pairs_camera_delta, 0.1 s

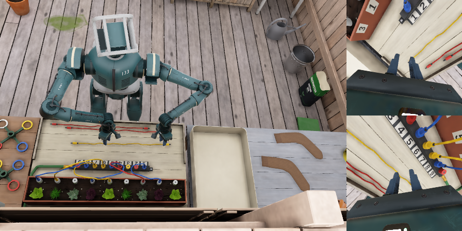R -403 155 1719, -20 64 74, -40 64 -66, 27. L -63 160 1721, -10 65 76, -54 -67 51, 27. Base. Camera 1775, 16 -45 -88

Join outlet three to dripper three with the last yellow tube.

R: position x=-36 y=-4 z=+4 rotation rx=+5.0 ry=-8.9 rz=+0.3 | L: position x=-4 y=-2 z=+22 rotation rx=+4.0 ry=+9.2 rz=+0.6
